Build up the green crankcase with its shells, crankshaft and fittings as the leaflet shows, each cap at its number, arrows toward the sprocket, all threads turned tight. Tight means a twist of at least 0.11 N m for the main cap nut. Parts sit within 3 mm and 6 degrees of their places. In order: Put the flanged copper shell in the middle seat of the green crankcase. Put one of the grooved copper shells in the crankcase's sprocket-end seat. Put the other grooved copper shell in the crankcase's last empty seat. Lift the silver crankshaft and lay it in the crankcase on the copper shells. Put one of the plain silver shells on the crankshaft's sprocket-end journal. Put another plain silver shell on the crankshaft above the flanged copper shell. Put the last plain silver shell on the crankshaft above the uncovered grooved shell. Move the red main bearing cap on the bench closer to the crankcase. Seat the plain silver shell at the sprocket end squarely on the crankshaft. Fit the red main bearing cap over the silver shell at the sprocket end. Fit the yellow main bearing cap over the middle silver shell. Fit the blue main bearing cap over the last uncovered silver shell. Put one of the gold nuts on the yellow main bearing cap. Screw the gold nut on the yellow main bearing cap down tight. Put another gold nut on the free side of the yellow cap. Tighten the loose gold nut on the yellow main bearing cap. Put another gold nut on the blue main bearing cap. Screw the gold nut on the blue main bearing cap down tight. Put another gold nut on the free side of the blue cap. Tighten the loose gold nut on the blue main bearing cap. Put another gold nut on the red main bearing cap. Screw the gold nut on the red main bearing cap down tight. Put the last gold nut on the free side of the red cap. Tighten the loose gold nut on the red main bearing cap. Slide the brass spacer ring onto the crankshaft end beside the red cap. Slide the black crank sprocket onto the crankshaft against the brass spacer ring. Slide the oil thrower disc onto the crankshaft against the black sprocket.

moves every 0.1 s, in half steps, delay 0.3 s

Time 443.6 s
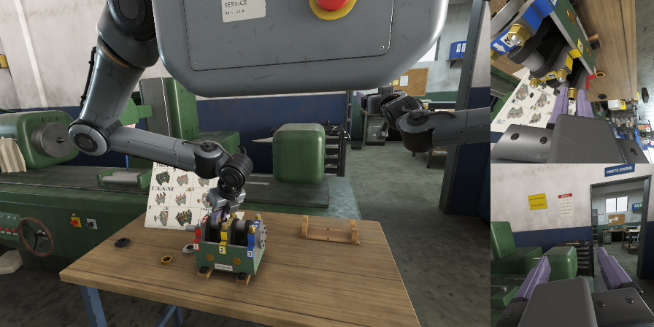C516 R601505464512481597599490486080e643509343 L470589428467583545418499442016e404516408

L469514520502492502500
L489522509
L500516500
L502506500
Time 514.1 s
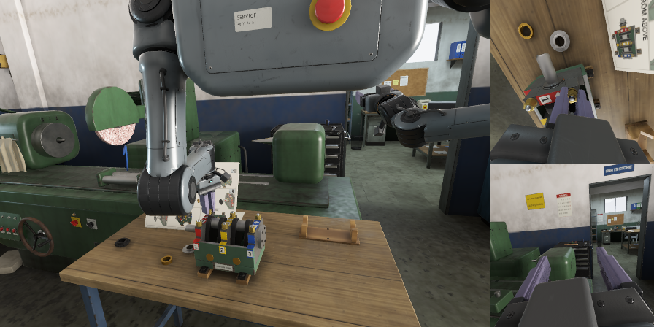C516 R606505476513481597598490485080e647510354 L461598456500600501582500557016e459541365

L500500498498606502500e525502511
L498500498498604502500
L498500498498604500500
L498500498498606502500
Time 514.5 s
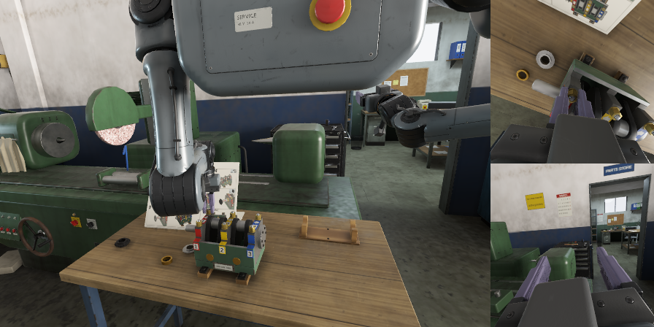C516 R606505476513481597598490485080e647510354 L461598456500600501599500489016e463541365

L498500498498598502500
L498500500498560500500
hold
hold
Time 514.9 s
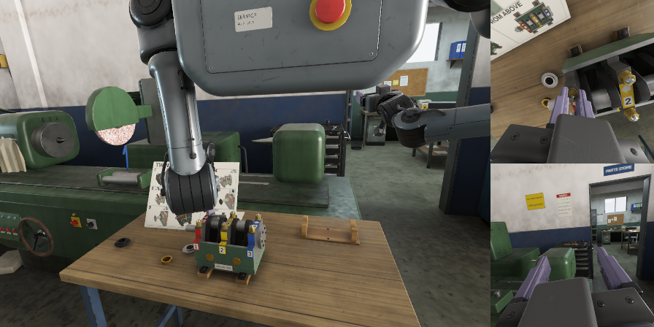C516 R606505476513481597598490485080e647510354 L461598456500600501552500415016e469541368

hold
L498500500498500502510
L498500500498500502509
hold
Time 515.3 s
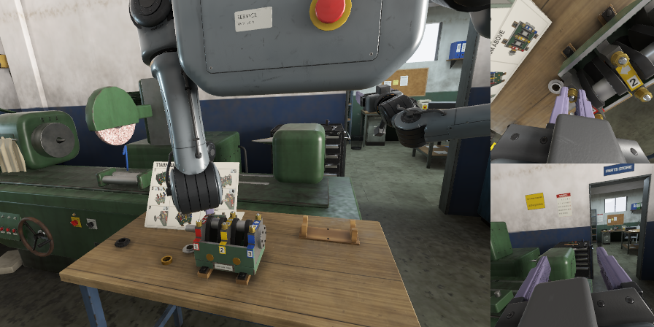C516 R606505476513481597598490485080e647510354 L461598456500600500536500407016e470541369

L498498500500498500500
hold
hold
L502500500500476500500
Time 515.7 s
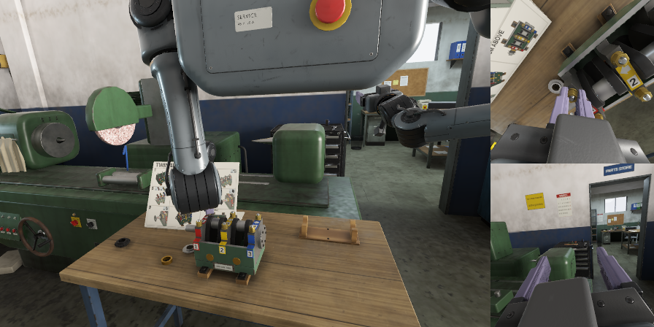C516 R606505476513481597598490485080e647510354 L461598456500600500536500407019e470541369

L502498500500432500500
L500496500500400500500
L500498500502392500500
L500498500502392500500
